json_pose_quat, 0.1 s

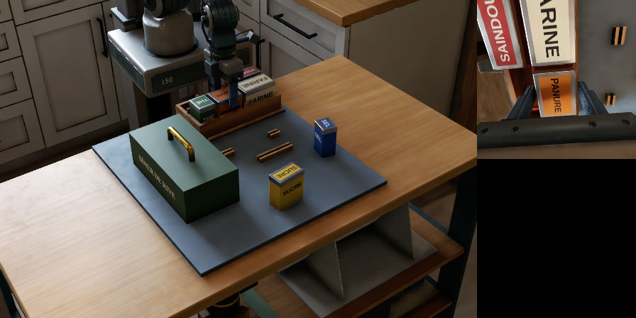R 411 -8 96, 0 0 -100, 100 7 0, 65. Base. Camera 1726 -684 1015, -70 38 -60, 49 87 -3
{"arm": {"position": [0.411, -0.008, 0.096], "rotation": [0.001, -0.682, -0.732, 0.000], "gripper": 0.065}, "base": [0.000, 0.000, 0.000]}

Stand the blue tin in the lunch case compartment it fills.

{"arm": {"position": [0.411, -0.008, 0.099], "rotation": [0.000, -0.682, -0.731, -0.002]}}
